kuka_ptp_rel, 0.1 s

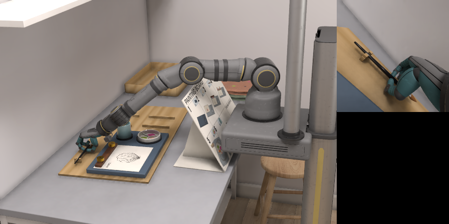R joints -19 77 2 51 94 -13 -86, 707 206 17, 26 2 -96, 96 8 26, 0, tips 15 29 90, 15 47 91, 5 37 60. Torso joints 585. Base. Camera -179 1725 885, 31 -87 -38, -95 -32 -4

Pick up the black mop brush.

PTP_REL {A1 0.16, A2 -0.42, A3 0.29, A4 0.28, A5 0.31, A6 -0.11, A7 -0.59}
GRIP(0.0)
